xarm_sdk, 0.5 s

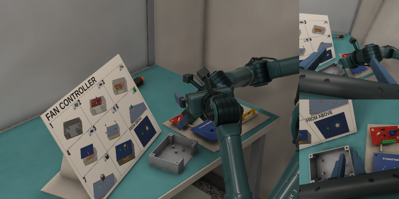R 494 36 936, 56 -4 -83, -7 -100 0, 20. L 400 153 1130, 59 -76 -26, -77 -63 7, 110. Base. Camera -11 1272 1783, 39 -78 -49, -90 -44 -2
right.set_servo_cartesian([494.2, 36.5, 935.9, -179.9, -34.4, -3.9])
right.set_gripper_position(152)
left.set_servo_cartesian([399.6, 153.4, 1129.6, 164.9, -74.2, -36.3])
left.set_gripper_position(850)
base.move(0.0, 0.0, 0.0)

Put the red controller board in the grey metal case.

right.set_servo_cartesian([489.7, 0.2, 997.9, -162.5, -24.0, -5.7])
right.set_gripper_position(183)
left.set_servo_cartesian([431.7, 84.3, 1093.0, 179.4, -63.6, -52.3])
left.set_gripper_position(459)
base.move(-0.2, 0.1, 0.0)
